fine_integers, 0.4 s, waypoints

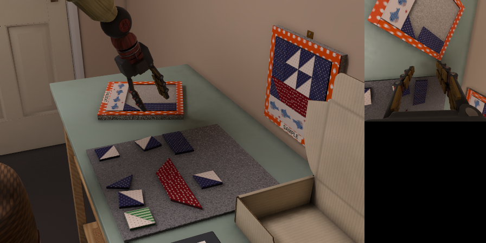R 578 237 104, 37 16 -91, 90 20 40, 65. Base. Camera 271 -937 653, 29 84 -46, 95 -32 0
57792,23675,10354,17953,22736,5438,6501,0,0,0

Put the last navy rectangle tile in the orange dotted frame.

61600,13439,7654,21437,22272,893,6502,-6,-2,-1
